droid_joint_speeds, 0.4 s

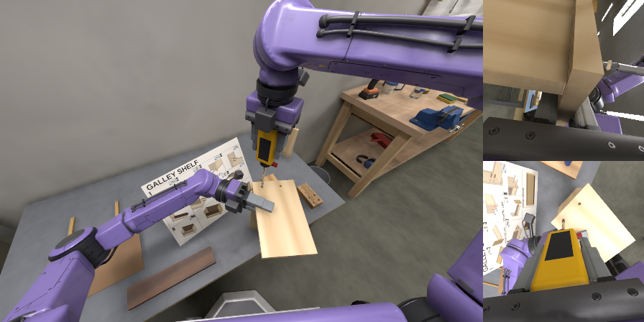R joints 148 29 63 101 -7 -109 -50, 414 -89 489, 1 -1 -100, -59 -81 0, 46. L joints 50 31 112 104 -20 -64 -156, 346 -98 316, -48 -88 0, -1 0 100, 19. Torso joints 826. Base. Camera 129 -6 761, 67 -5 -74, -8 -100 0

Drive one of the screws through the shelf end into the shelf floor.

[-0.04, 0.01, -0.01, 0.02, -0.06, 0.05, -0.02, 0.62, 0.00, -0.01, 0.00, -0.02, 0.01, -0.01, 0.00, 1.00, -0.001, 0.000, 0.000, 0.000]
